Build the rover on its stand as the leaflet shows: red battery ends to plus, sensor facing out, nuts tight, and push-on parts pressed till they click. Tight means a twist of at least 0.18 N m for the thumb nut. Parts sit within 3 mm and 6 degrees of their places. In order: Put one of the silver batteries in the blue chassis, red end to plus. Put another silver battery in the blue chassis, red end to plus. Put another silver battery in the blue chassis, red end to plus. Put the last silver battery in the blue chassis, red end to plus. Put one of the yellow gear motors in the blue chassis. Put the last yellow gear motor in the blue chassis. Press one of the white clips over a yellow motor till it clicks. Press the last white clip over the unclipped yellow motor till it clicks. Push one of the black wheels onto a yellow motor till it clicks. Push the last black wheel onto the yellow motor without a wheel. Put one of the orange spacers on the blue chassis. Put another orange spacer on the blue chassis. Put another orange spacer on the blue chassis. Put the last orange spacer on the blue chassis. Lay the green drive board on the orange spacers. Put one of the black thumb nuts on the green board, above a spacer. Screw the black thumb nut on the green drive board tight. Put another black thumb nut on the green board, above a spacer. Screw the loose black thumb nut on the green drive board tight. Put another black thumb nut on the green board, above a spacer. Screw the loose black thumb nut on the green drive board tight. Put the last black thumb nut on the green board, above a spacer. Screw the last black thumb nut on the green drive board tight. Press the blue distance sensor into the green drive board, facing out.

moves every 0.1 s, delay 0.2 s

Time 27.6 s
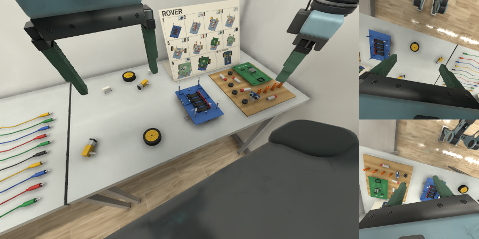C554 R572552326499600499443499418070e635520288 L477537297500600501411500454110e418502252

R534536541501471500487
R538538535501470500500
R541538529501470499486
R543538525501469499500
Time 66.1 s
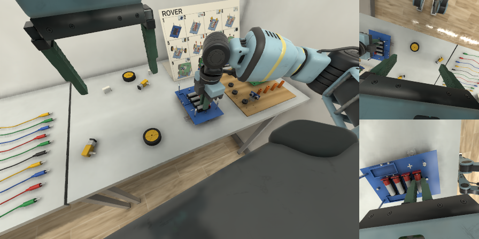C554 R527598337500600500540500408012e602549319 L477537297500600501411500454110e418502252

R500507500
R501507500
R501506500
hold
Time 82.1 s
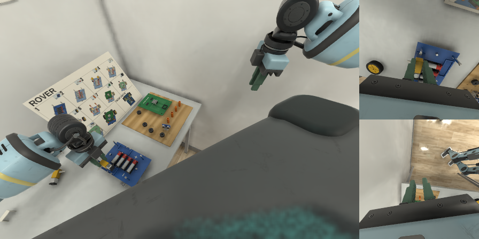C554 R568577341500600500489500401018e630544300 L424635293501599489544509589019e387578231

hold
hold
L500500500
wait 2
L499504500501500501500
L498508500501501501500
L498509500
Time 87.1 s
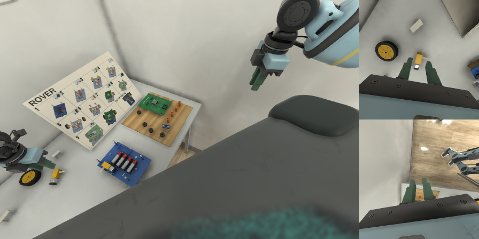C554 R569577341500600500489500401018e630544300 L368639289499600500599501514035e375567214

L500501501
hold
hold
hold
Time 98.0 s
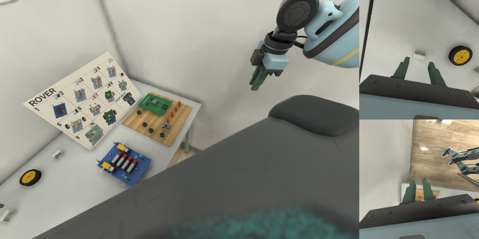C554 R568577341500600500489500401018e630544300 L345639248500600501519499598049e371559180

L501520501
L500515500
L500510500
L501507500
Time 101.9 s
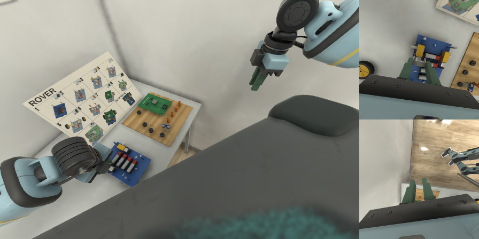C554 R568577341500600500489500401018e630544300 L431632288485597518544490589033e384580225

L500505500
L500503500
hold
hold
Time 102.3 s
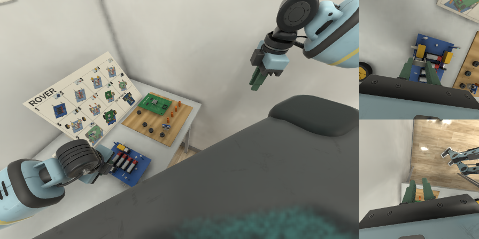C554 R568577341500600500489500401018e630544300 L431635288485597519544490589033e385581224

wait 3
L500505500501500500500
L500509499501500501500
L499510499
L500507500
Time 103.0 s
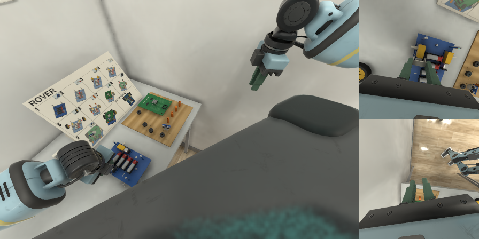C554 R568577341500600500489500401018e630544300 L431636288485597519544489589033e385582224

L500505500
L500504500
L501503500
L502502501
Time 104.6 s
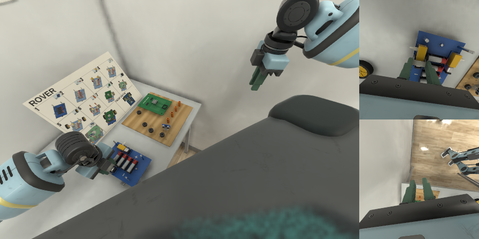C554 R568577341500600500489500401018e630544300 L431641289500600503545497589033e386582225

hold
L499505499
L499507499
L499510499
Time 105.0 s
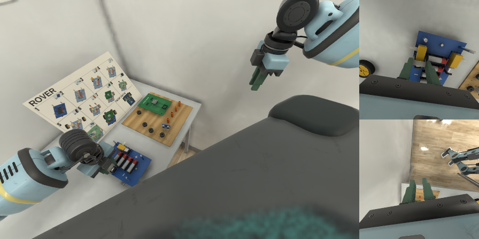C554 R568577341500600500489500401018e630544300 L431641289498600501545500589033e387582227

L499511499
L499511499
hold
hold
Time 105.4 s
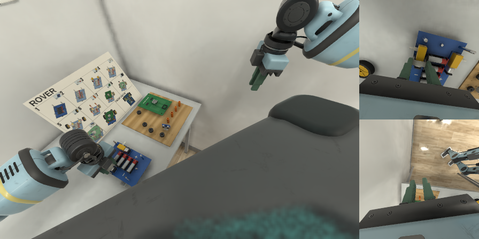C554 R568577342500600500489500401018e630544301 L431641290498600501545500589033e387582227

L499505499
L499501499500500500510
L499500499500500500506
hold
L500499500
L500497500
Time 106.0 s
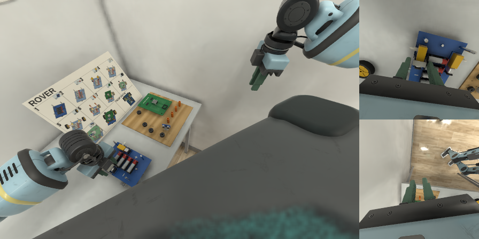C554 R568577341500600500489500401018e630544300 L431641289498600501545500589043e387582226

L499487500e496491502
L494477501
L478475503501501502500
L460479504502501505504
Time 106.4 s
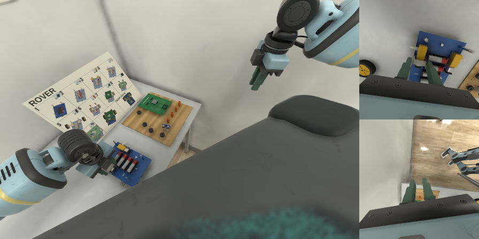C554 R568577341500600500489500401018e630544300 L431639289498600501545500589039e386581227

L445488506503501507500
L438497507503502507503
L436500508504502507500
L435500508504501507500
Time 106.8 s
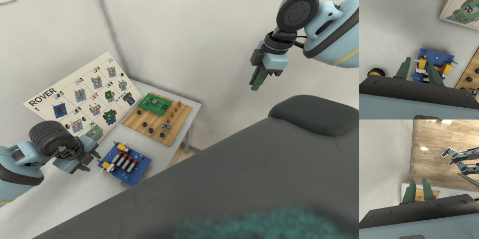C554 R568577341500600500489500401018e630544300 L415630291492600504547500589043e380574223

L436500507504501507500
L436500508504502508504
L439500509505502508500
L444500511504501507500e497492497
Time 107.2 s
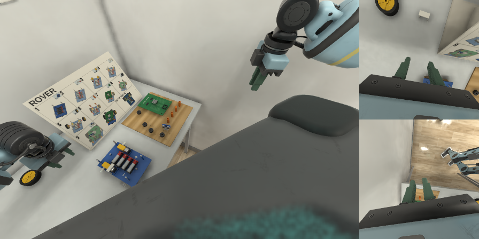C554 R568577341500600500489500401018e630544300 L387630294482598510549500587045e376569215

L458500518503501504500
L473502525
L486510525501500501500
L494516520
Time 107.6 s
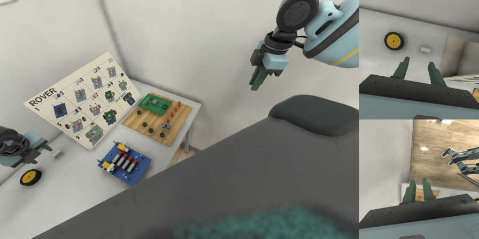C554 R568577342500600500489500401018e630544301 L363630300473595516551500586049e375567215

L499518511
L500515504
L501511500
L501507500
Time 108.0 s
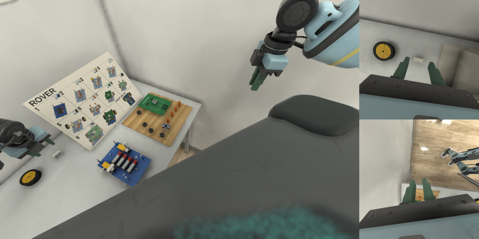C554 R568577342500600500489500401018e630544300 L359635308473595516551500586049e379569223

L501505500
hold
hold
hold
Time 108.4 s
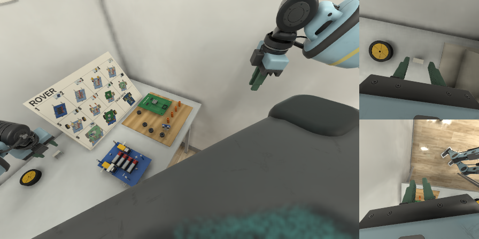C554 R568577342500600500489500401018e630544300 L359639308472595516551500586049e379571224

L500511500
L500521500
L501522500
L500515501
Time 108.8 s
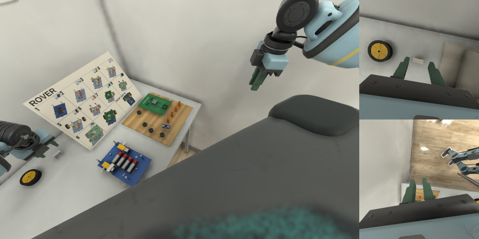C554 R568577342500600500489500401018e630544300 L359640308472595517551500586049e380572224

L501511500
L500507500
L499504500
L500503500
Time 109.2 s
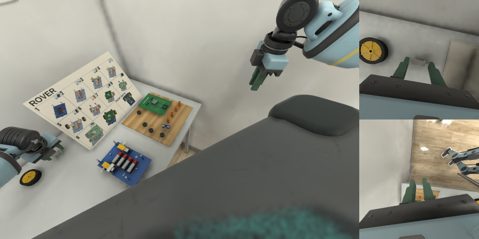C554 R568577342500600500489500401018e630544300 L359648308472595516551500586049e382575225

hold
L500500500
hold
hold
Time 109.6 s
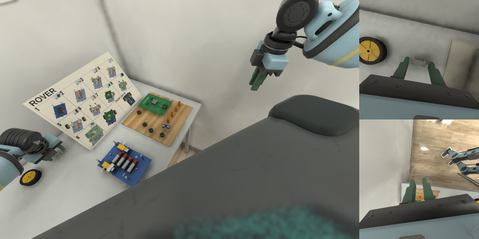C554 R568577342500600500489500401018e630544300 L359649308472595517551500586049e382575226

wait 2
L499499500499501500460
L499499500499501500460
L500500500500500500460
hold
L500499499
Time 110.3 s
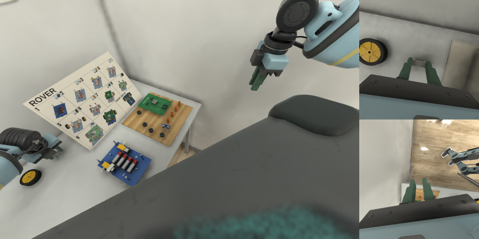C554 R568577342500600500489500401018e630544300 L358649308472595516552501586033e382575226

L500489497
L501480493
L505481481
L514487471
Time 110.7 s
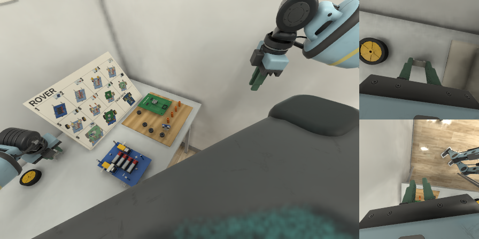C554 R568577342500600500489500401018e630544300 L359647307472595516551500586033e382574225

L531488480498499499500
L548486497496498497500e500497506
L559485508495498497500e506499521
L561484511495498497500e510501527
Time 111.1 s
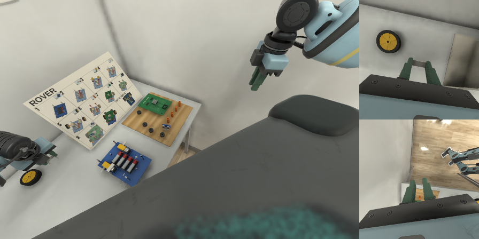C554 R568577342500600500489500401018e630544301 L366640299473595516551501586033e377572215

L561483512495498497500
L560484511496498497500
L560484510496498497500
L560484511496498497500
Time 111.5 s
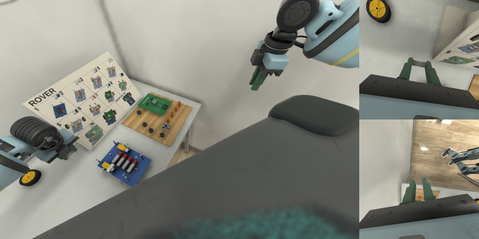C554 R568577341500600500489500401018e630544300 L391633302476597508548504588033e380572225

L560484511496498497500
L559485510495498496500
L558490510495498496500
L554498509496498497500e529497531
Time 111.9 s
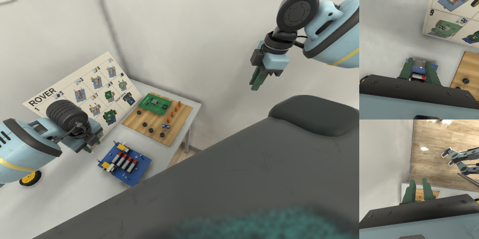C554 R568577341500600500489500401018e630544300 L418626307480598502546507589033e390573239

L537511506498499498500e519495520
L518522504e511502508
L506523501
L502516500
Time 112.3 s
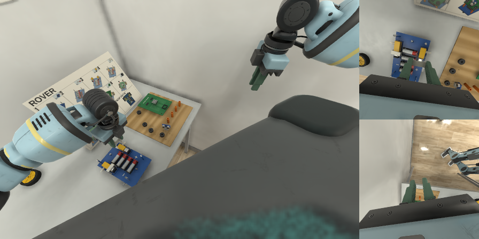C554 R568577341500600500489500401018e630544300 L439625311484599496544511589033e401572252

L500510500
L500508500
L500505500
L500503500
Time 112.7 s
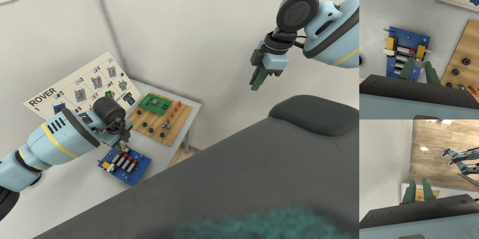C554 R568577341500600500489500401018e630544300 L441633311485599496544510589033e403575252

hold
hold
hold
hold
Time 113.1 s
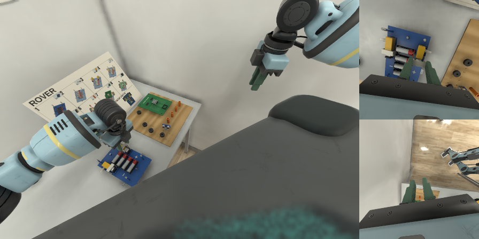C554 R568577341500600500489500401018e630544300 L441635311485599496544510589033e403576252

hold
L499504501
L499508502
L500509501
L500507500500500501500
L500505500
L500504500
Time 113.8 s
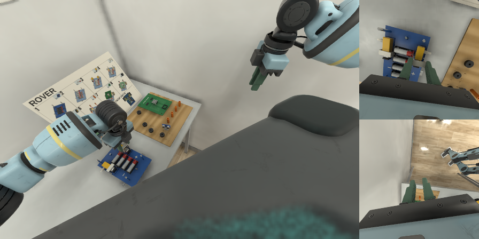C554 R568577341500600500489500401018e630544300 L441637312485599496544510589033e404577252

L499503500
L498501499
L497500499501500501500
L497500499502500503500
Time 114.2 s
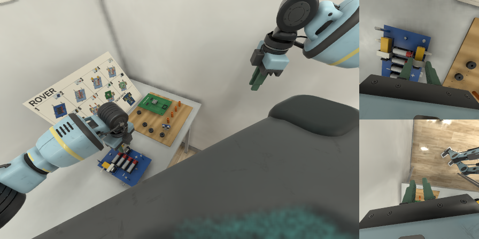C554 R568577341500600500489500401018e630544300 L441639312484599496544511589033e405578252

L499500499504501508500
L501500499506501513500
L501501498506501511500
L501502498505501507500
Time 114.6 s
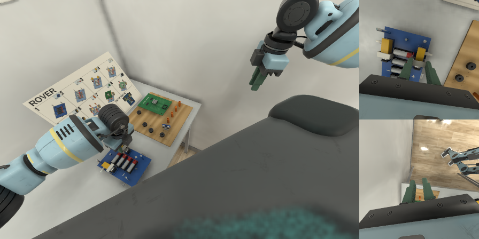C554 R568577341500600500489500401018e630544300 L440639311479598500544510589033e404578252

L502502498504500502500
L502502498503500500500
L501502499504501498500
L500502499505502497500
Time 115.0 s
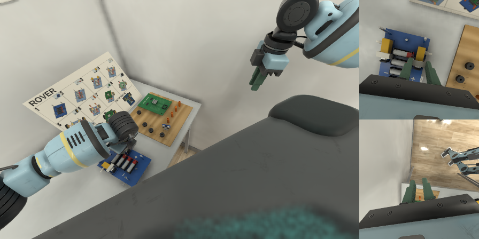C554 R568577341500600500489500401018e630544300 L441640311467594508544507590033e405578252

L500501500504501497500
hold
L500500500
hold
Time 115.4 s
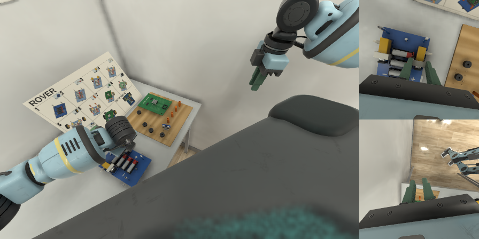C554 R568577341500600500489500401018e630544300 L441640310471595515546500589033e402579249

hold
L500502500
L500505500
L500506500
L500508500
L500510500
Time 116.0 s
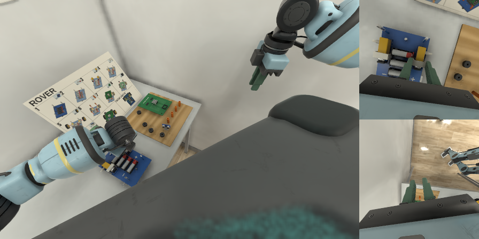C554 R568577342500600500489500401018e630544301 L441641311471595515545500589033e402579249

L500511500
hold
hold
L500505500
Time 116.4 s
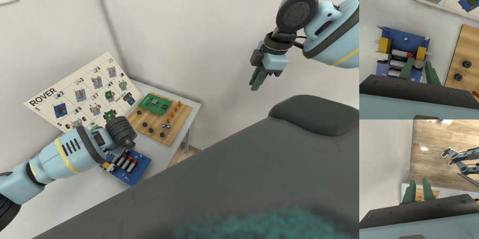C554 R568577342500600500489500401018e630544301 L441641311470594515545500589033e402579250

L500501500500500499510
L500500500500500500506
hold
hold
L500498500
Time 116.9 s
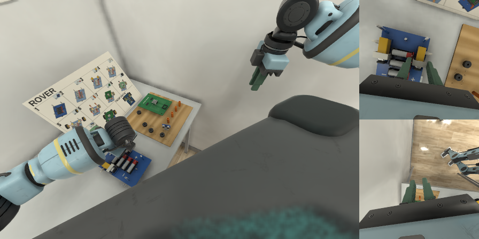C554 R568577341500600500489500401018e630544300 L441641310471595515545500589039e402579249

L500488501
L500475501
L500461500
L499454500
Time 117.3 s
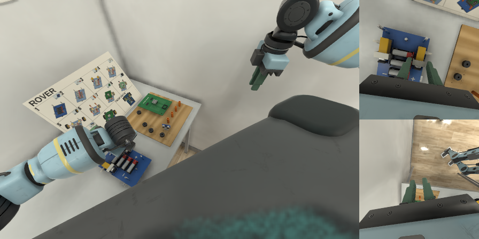C554 R568577341500600500489500401018e630544300 L441639310471594515545500589039e402578249

L500458500
L500469500e495478506
L500483500e496483505
hold
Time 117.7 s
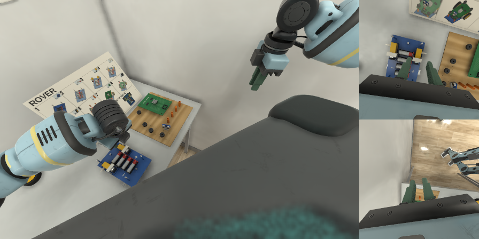C554 R568577342500600500489500401018e630544300 L441621311471594515545500589039e399571251

hold
hold
B500500501
B500500509
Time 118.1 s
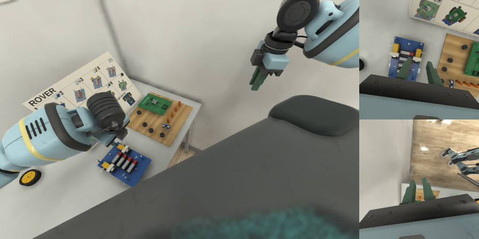C554 R568577341500600500489500401018e630544300 L441616310471594515545500589039e399566252

B500500523
B500501539
B500501553
B500501563
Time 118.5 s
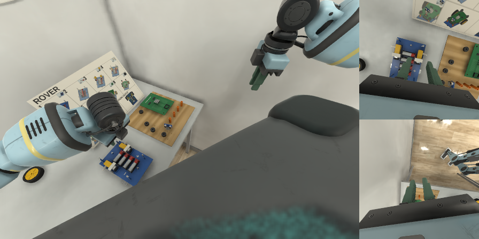C554 R568577341499600500489500401018e630544300 L441616310471594515545500589039e398566253

B501501568
B501501568
B500501564
B500501556
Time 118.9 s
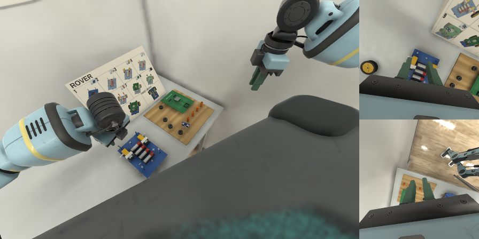C554 R568577341500600500489500401018e630544300 L441616310471594515545500589039e398566253

B500501544
B500501530
B500500514
hold
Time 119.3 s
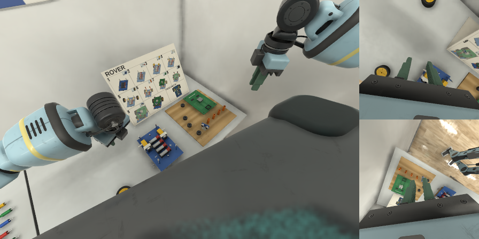C554 R569577341500600500489500401018e630544300 L441616310471594515545500589039e399566253

hold
hold
hold
L486504511501507503505
